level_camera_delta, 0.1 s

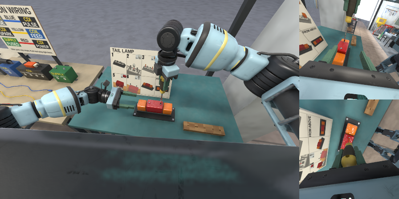R 63 346 355, 0 100 -1, 38 0 -93, 32. L -86 449 343, 99 16 -7, -7 1 -100, 70. Base. Head 4 52. Camera 596, 0 79 62, 100 0 0

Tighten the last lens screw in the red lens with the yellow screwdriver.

R500497499500456500492 L500500500
